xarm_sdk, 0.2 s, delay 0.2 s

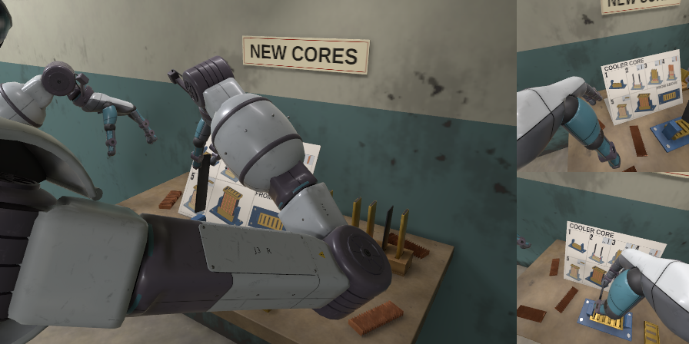R 658 44 261, -15 38 -91, 98 -3 -18, 20, tips 21 31 153, 22 87 155, 9 55 79. L 664 335 254, 0 -42 -91, -100 0 0, 119, tips 21 14 152, 30 -130 154, 6 -130 154. Base. Camera -35 -603 612, 76 53 -38, 57 -82 -1
right.set_servo_cartesian([658.0, 44.4, 261.3, -169.1, -21.6, 84.1])
right.set_gripper_position(141)
right.move_thumb(21.4, 30.9, 152.9)
right.move_index(22.4, 86.6, 154.6)
right.move_middle(8.8, 55.4, 79.0)
left.set_servo_cartesian([663.7, 334.7, 253.8, -179.8, -24.8, -90.4])
left.set_gripper_position(850)
left.move_thumb(21.4, 13.5, 151.9)
left.move_index(29.9, -129.6, 153.6)
left.move_middle(5.8, -130.1, 154.5)
base.move(0.0, 0.0, 0.0)

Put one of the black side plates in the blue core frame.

right.set_servo_cartesian([654.6, 52.5, 250.7, -169.1, -21.8, 84.2])
right.set_gripper_position(31)
right.move_thumb(21.9, 39.4, 151.0)
right.move_index(23.5, 78.6, 152.9)
right.move_middle(8.8, 55.4, 78.9)
left.set_servo_cartesian([663.1, 334.4, 254.2, -179.8, -24.9, -90.4])
left.move_thumb(21.3, 13.5, 151.9)
left.move_index(29.9, -129.5, 153.6)
base.move(0.1, 0.0, 0.0)
